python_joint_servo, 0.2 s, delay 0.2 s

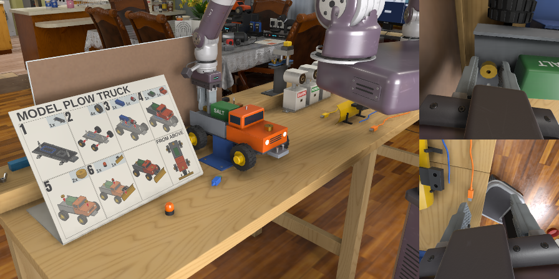R joints 28 27 36 104 2 12 17, 350 -340 970, 1 0 -100, -73 -69 -1, 66. L joints 15 51 35 57 0 37 -90, 519 315 924, 0 0 -100, -96 -27 0, 35. Torso joints 846. Base. Camera -576 747 1329, 85 -34 -40, -38 -93 -2
right.servo_j([0.485, 0.477, 0.624, 1.819, 0.028, 0.213, 0.302])
right.gripper.move(0.066)
left.servo_j([0.269, 0.897, 0.605, 0.999, -0.002, 0.640, -1.563])
left.gripper.move(0.035)
torso.move(0.846)
base.move(0.000, 0.000, 0.000)

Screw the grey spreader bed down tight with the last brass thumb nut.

left.servo_j([0.271, 0.902, 0.597, 1.001, -0.001, 0.645, -0.730])
